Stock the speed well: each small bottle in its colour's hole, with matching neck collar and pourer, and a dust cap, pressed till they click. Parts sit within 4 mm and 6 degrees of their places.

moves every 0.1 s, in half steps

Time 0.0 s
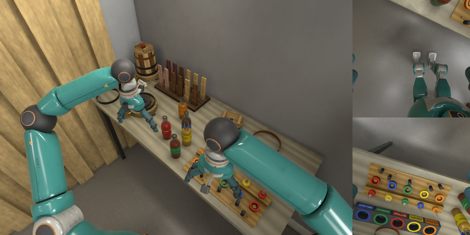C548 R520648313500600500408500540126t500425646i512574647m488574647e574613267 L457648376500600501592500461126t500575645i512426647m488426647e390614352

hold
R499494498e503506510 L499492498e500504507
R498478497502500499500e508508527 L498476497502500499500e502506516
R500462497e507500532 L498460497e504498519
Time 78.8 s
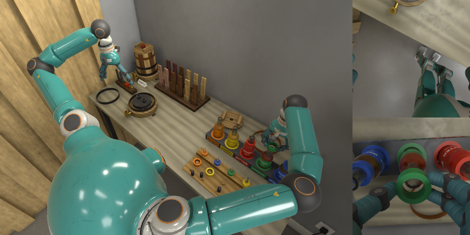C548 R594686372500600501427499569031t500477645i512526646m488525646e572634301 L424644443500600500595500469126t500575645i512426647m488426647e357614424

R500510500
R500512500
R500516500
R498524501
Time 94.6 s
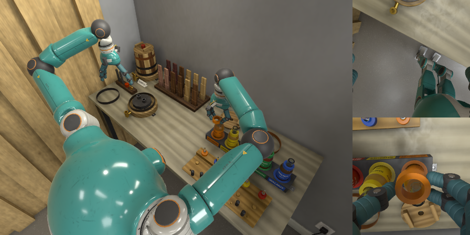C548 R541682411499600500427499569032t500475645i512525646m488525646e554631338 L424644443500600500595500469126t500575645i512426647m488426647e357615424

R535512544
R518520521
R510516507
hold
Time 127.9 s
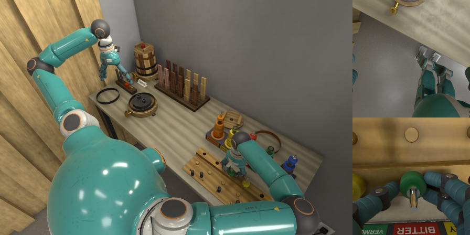C548 R554721363500600500427500569027t500478645i512523647m488521647e573649292 L424644443501600500595500469126t500575645i512426647m488426647e357614424

Rt500504500
Rt500505498i500496499m500495498
Rt500514494i500488497m500486496
Rt500523489i500480493m500479492
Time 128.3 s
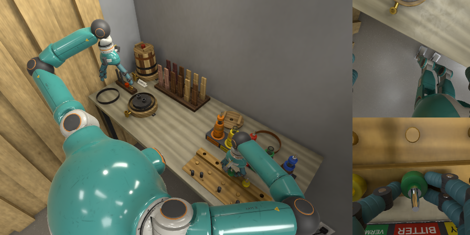C548 R554721363500600500427500569023t500481645i512523646m488521646e573649292 L424644443500600500595500469126t500575645i512426647m488426647e357614424

Rt500525487i500478492m500477491
R500498500t500526487i500478492m500477491
R500482500t500526487i500477492
R502464499t500527486i500477491m500477491
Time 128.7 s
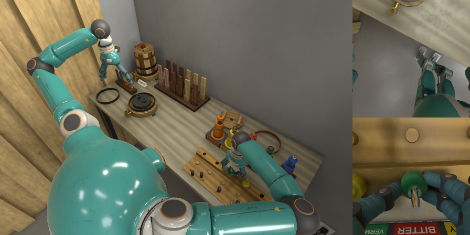C548 R554721363500600500427500569021t500482644i512522646m488519646e573648292 L424644443500600500595500469126t500575645i512426647m488426647e357614424

R511446502
R521436504t500528485i500476490m500476490
R537424510500500503500t500528485i500474489m500479491
R550414513t500529484i500473489
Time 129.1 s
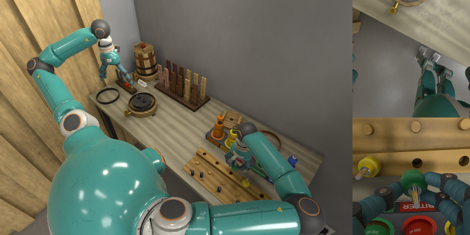C548 R557709363500600500427500569019t500483644i512522646m488517645e574642290 L424644443501600500595500469126t500575645i512426647m488426647e357614424

R558412514501500502500m500478491e498456501
R561416514502500503500t500530483i500472488m500477490
R566418515
R569422516501500502500
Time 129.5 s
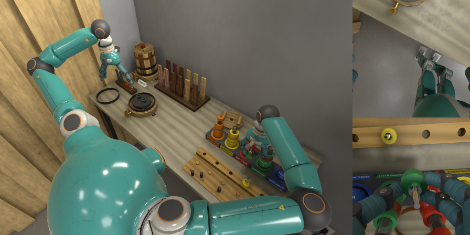C548 R572688367498600501427497569019t500483644i512522646m488517646e573634291 L424644443500600500595500469126t500575645i512426647m488426647e357614424

R575430516503500500500t500531482i500471487m500476489
R579440518503500500500t500532482i500470487m500475489
R573466518
R564496515500500500500
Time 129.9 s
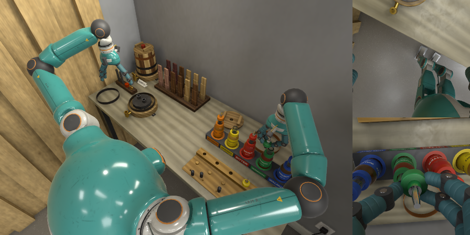C548 R588676371496600503427495569019t500483644i512522646m488517646e572630298 L424644443501600500595500469126t500575645i512426647m488426647e357614424

R544516509
R522520506
R507514502
hold
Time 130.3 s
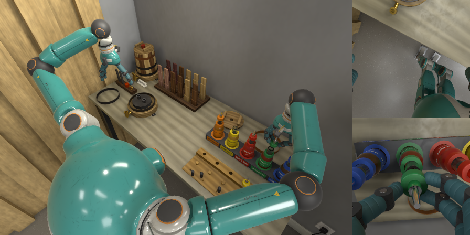C548 R594679372496600503427496569019t500483644i512522646m488517646e572632301 L424644443500600500595500469126t500575645i512426647m488426647e357614424

hold
R501504502
R502506503
R501508504
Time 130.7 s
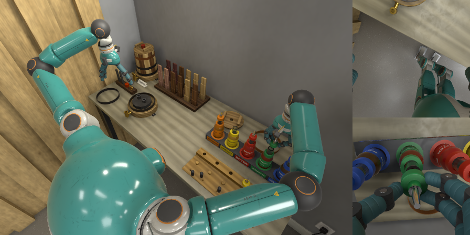C548 R594680373497600503427496569019t500483644i512522646m488517646e572632301 L424644443501600500595500469126t500575645i512426647m488426647e357614424

R500506503
R498508501
R500510500
R500512500
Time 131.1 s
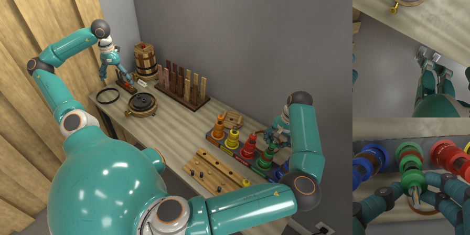C548 R594682373497600503427496569019t500483644i512522646m488517646e572633301 L424644443501600500595500469126t500575645i512426647m488426647e357614424

R500512500i500469486m500476489
R500516500
R500522500e500502497
R500524500
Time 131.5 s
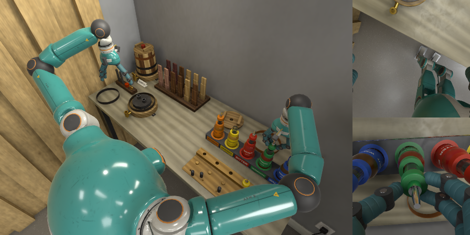C548 R594685373497600503427496569019t500483644i512522646m488517646e572634301 L424644443501600500595500469126t500575645i512426647m488426647e357614424

R500520500
R500520500
R500524500
R500530500
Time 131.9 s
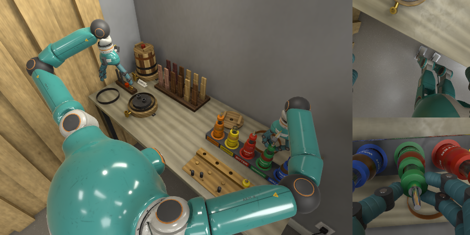C548 R594687373497600504428495569019t500483644i512522646m488517645e572635301 L423644443501600500595500469126t500575645i512426647m488426647e357614424

R500532500t500532481i500472488m500475488
R500532500
R500530500
R500522500
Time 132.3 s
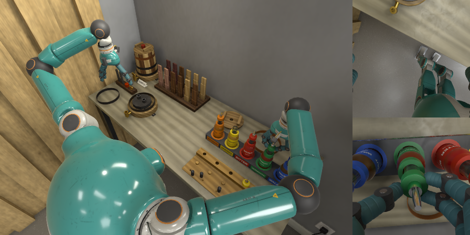C548 R594688373497600504428495569019t500483643i512522646m488517645e572635301 L423644443500600500595500469126t500575645i512426647m488426647e357614424

R500510500
R500500500
R500492500
R500492500
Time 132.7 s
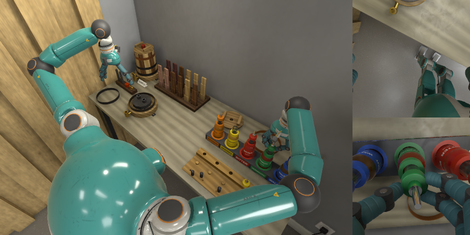C548 R594687373496600503427496569019t500483643i512522646m488517645e572635301 L424644443500600500595500469126t500575645i512426647m488426647e357615424

hold
hold
hold
hold
Rt500530483i500472489m500475489
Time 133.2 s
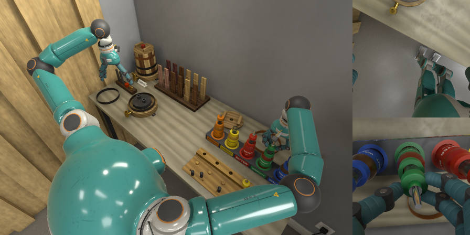C548 R594686373497600503427496569019t500484643i512522646m488517645e572635301 L424644443501600500595500469126t500575645i512426647m488426647e357614424

R500502500t500516494i500486496m500488496
R500504500t500499500i500500501m500499500
Rt500498500i500501500m500501500
Rt500498500i500503500m500503500
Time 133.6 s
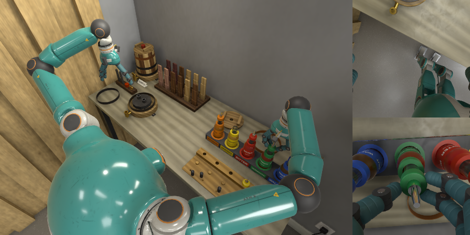C548 R594687373497600503427496569024t500480644i512524647m488518646e572635301 L424644443501600500595500469126t500575645i512426647m488426647e357614424

Rt500498499i500504499m500504499
R500498500t500491500i500509499m500511500
R499484498t500487501i500508500m500512501
R497464500t500489501i500504500
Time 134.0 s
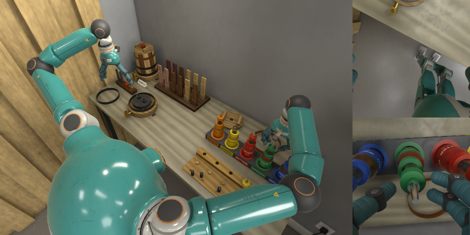C548 R594684373497600503427496569042t500471645i512532646m488528646e572634301 L424644443500600500595500469126t500575645i512426647m488426647e357614424

R491444492t500494501
R481442482
R461480464499500498500
R444528449e508502431
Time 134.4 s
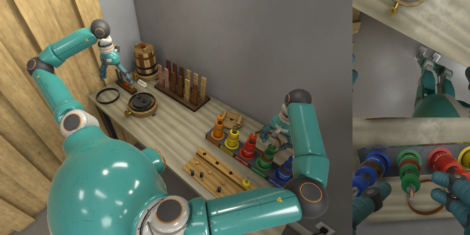C548 R588677368498600503427497569047t500467645i512532646m488531647e572630296 L424644443501600500595500469126t500575645i512426647m488426647e357614424

R440558443497500500500e506510425
R441566444499500498500
R444574449499500498500
R447576452497500500500
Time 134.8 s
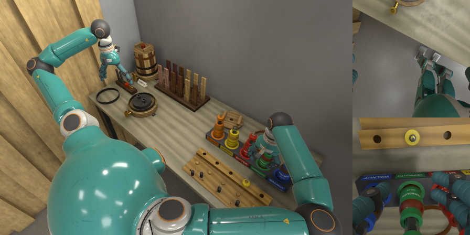C548 R576692356499600502427498569047t500467645i512532646m488531647e573633281 L424644443501600500595500469126t500575645i512426647m488426647e357614424

R453580458497500500500
R462584466
R476582478497500500500
R487572490
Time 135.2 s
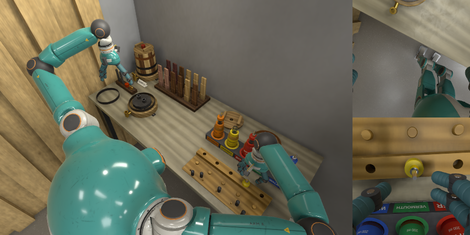C548 R568709349500600500427500569047t500467645i512532646m488531647e573639275 L424644443501600500595500469126t500575645i512426647m488426647e357614424

R496552498500500500500e501516502
R499534498
R500514500
R500506500
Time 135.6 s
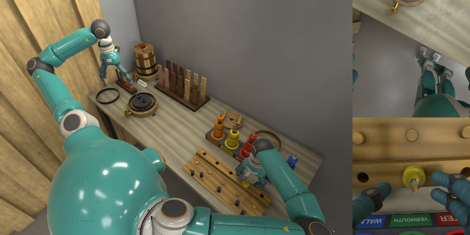C548 R568715349500600500428500569047t500467645i512532646m488531647e573642276 L424644443501600500595500469126t500575645i512426647m488426647e357614424

hold
hold
R500510500t500504500i500496500m500496500
R500520500m500495500
R500524500t500504500i500496500m500495500
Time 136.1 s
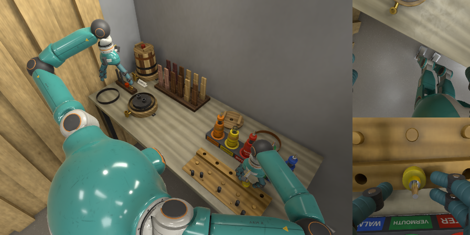C548 R568717349500600500428500569042t500470645i512529646m488529647e573643276 L424644443501600500595500469126t500575645i512426647m488426647e357614424

R500524500t500504500i500496500m500495500
R500518500t500504500i500496500m500495500
R500512500t500504500i500496500m500495500
Rt500504500i500496500m500495500
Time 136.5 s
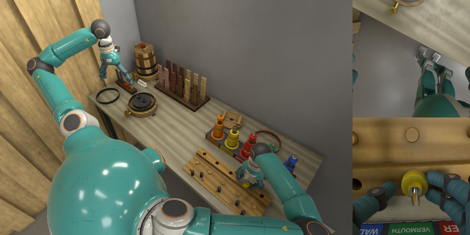C548 R568721349500600500428500569033t500474645i512525646m488523647e573645277 L424644443500600500595500469126t500575645i512426647m488426647e357614424

Rt500504500i500496500m500495500
Rt500504500i500496500m500495500
Rt500504500i500501500m500500499
Rt500504500i500501500m500501499
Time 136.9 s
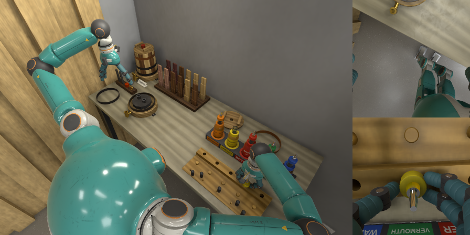C548 R568721349500600500427500569026t500479645i512523647m488520647e573645277 L424644443501600500595500469126t500575645i512426647m488426647e357614424

Rt500499500i500499500m500498499
Rt500511496i500489497m500487497
Rt500521491i500481494m500479493
Rt500525488i500479492m500478492
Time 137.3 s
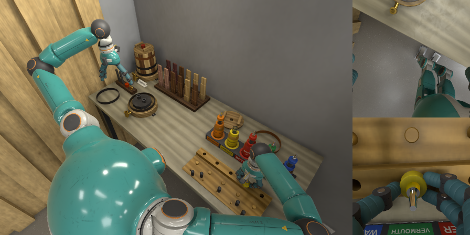C548 R568721349500600500427500569023t500480645i512522646m488519646e573645277 L424644443500600500595500469126t500575645i512426647m488426647e357614424

Rt500526487i500479492m500478491
R500498500t500527486i500477491m500477490
R500482500t500527486
R500462500i500476491m500476490
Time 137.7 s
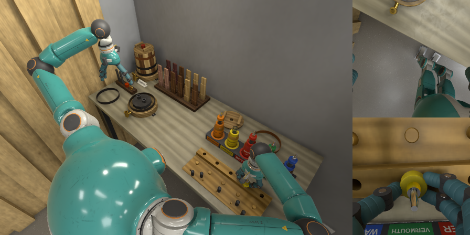C548 R568720349500600500428500569020t500482644i512521646m488518646e573645277 L424644443500600500595500469126t500575645i512426647m488426647e357614424

R499440508t500528485i500475490
R497426520t500529485m500475489
R496418538501500502500t500529484
R495414556
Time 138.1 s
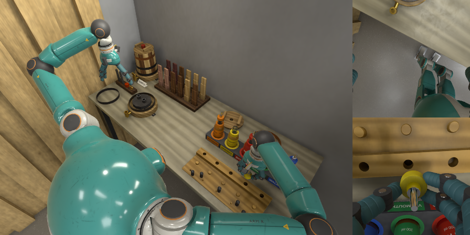C548 R568705354500600501428499569020t500482644i512521646m488518646e573639279 L424644443500600500595500469126t500575645i512426647m488426647e357614424

R492414569501500502500t500530483i500474489m500474488e501470564
R489418576t500531483i500473489m500473488
R492422579501500502500i500472488
R491426582t500532482m500472487
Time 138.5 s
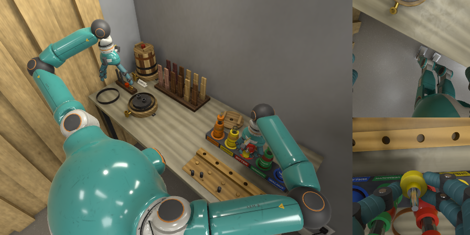C548 R566690367499600501428498569020t500482644i512521646m488518646e573634294 L424644443500600500595500469126t500575645i512426647m488426647e357615424

R490432587501500502500
R488438591501500502500
R489448596
R490464597503500500500
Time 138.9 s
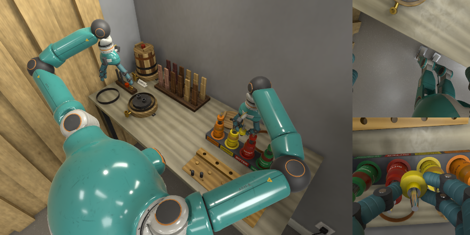C548 R564675386497600502428497569020t500482644i512521646m488518646e567629314 L424644443500600500595500469126t500575645i512426647m488426647e357615424

R491496584503500500500
R494528562
R498538534e488512527
R501532512e498508504
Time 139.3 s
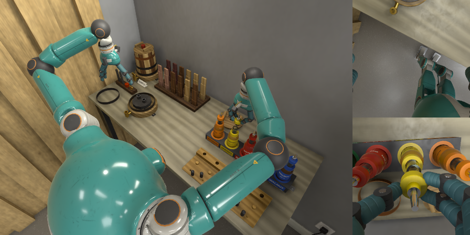C548 R562677403497600502428496569020t500482644i512521646m488518646e561630327 L424644443500600500595500469126t500575645i512426647m488426647e357615424

R501516502
hold
hold
hold
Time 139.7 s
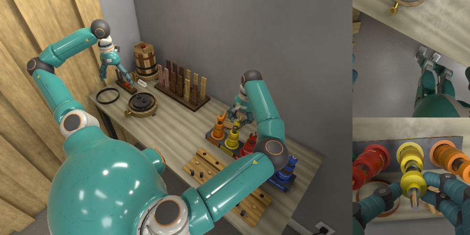C548 R562679403497600503428496569020t500482644i512521646m488518646e561631327 L424644443501600500595500469126t500575645i512426647m488426647e357615424

R498508501499500498500
R497514502496500498500
R497516502496500498500
R500512503
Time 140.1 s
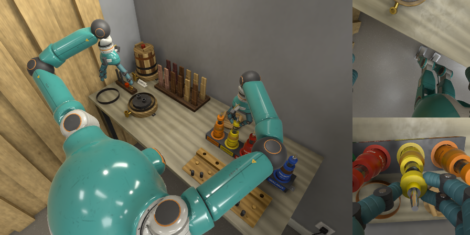C548 R562681403498600501428498569020t500482644i512521646m488518646e561632328 L424644443500600500595500469126t500575645i512426647m488426647e357615424

R498512501
R500514500
R500518500
R500522500
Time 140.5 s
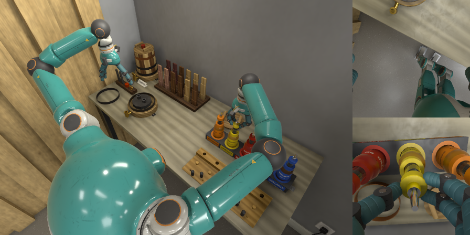C548 R562684403498600501428498569020t500482644i512521646m488518646e561633328 L424644443500600500595500469126t500575645i512426647m488426647e357615424

R500522500
R500522500
R500520500
R500526500
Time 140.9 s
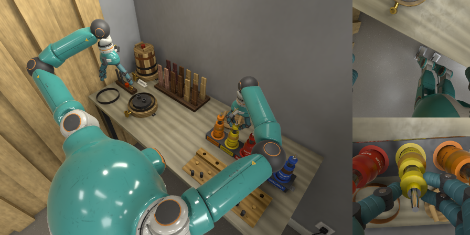C548 R562687403499600501428498569020t500482644i512521646m488518646e561635328 L423644443501600500595500469126t500575645i512426647m488426647e357614424

R500530500
R500534500
hold
hold
R500522500
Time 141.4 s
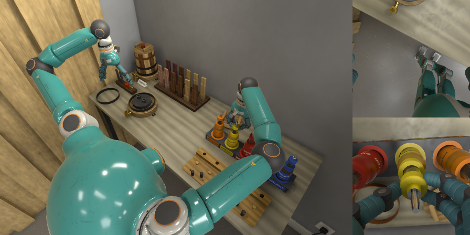C548 R562688403499600502428498569020t500482643i512521646m488517646e561635328 L423644443500600500595500469126t500575645i512426647m488426647e357614424

R500512500
R500502500
R500494500
R500494500
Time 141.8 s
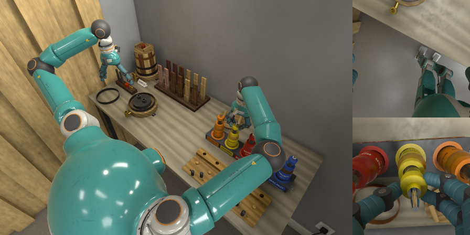C548 R562687403498600501428498569020t500482644i512521646m488518646e561635328 L424644443500600500595500469126t500575645i512426647m488426647e357615424

R500494500
hold
hold
hold
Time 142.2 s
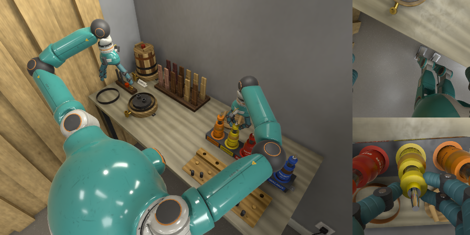C548 R562687403499600501428498569020t500482644i512521646m488518646e561635328 L424644443501600500595500469126t500575645i512426647m488426647e357615424

hold
R500502500t500529484i500474489m500474488
R500504500t500514494i500488496m500488496
Rt500499500i500501500m500501500
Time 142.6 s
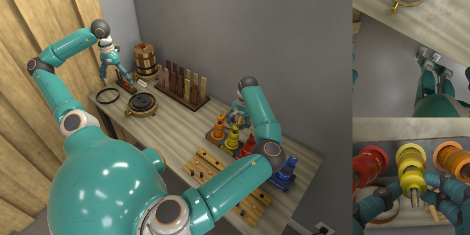C548 R562687403499600501428498569021t500481644i512521646m488518646e561635328 L424644443501600500595500469126t500575645i512426647m488426647e357615424

Rt500498500i500502500m500502500
Rt500498500i500503500m500503500
R500498500t500498500
R500482500i500502500m500502500
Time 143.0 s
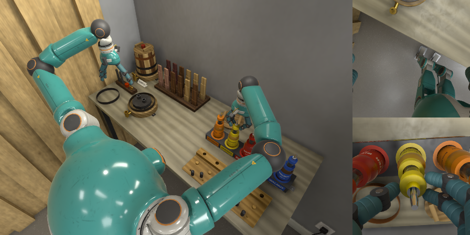C548 R562687403499600501428498569027t500478644i512524646m488521646e561635328 L424644443501600500595500469126t500575645i512426647m488426647e357615424

R497460500i500501500
R494434495i500499500m500502500
R482424486t500498501i500499500m500503500e497456492
R456452468t500497501i500500501e510468473
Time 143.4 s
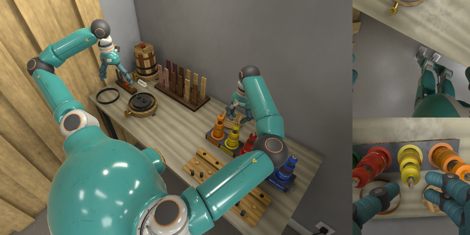C548 R559673401499600501428498569029t500477644i512524646m488523646e561629328 L424644443501600500595500469126t500575645i512426647m488426647e357614424

R430494447t500497501i500501500
R422530439
R423542440
R422552443497500500500t500499500
